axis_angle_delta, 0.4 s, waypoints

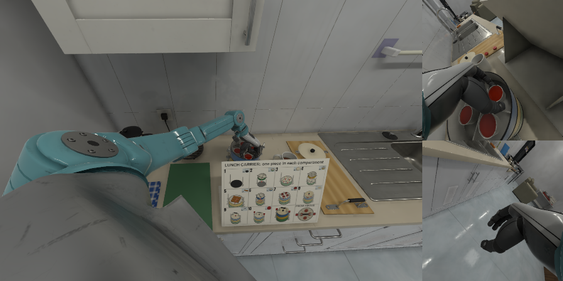R 425 -607 111, 0 0 -100, 86 -50 0, 38, tips 15 20 124, 24 73 125, 7 73 125. L 544 267 141, -21 -8 -97, -74 66 10, 29, tips 15 -16 124, 15 -76 126, 6 -44 68. Base. Head 46 45. Camera 82 58 722, 50 51 -70, 72 -70 0

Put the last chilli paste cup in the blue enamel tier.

right gripper: 3.8; thumb: 0.0 0.0 0.0; index: 0.0 0.0 0.0; middle: 0.0 0.0 0.0
left position: 0.0 0.0 0.7; gripper: 2.9; thumb: 0.0 0.0 0.0; index: 0.0 -0.2 0.0; middle: 0.0 0.0 0.5
base: 0.0 0.0 0.0
head: -0.1 0.0
